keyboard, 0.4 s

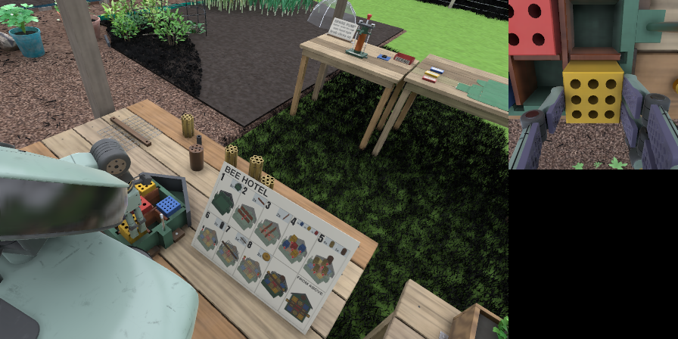R -282 701 489, 0 100 -1, 78 0 -63, 54. Base. Camera 821, 7 68 73, 99 -10 0

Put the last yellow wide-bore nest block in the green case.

> f19 s1 x5
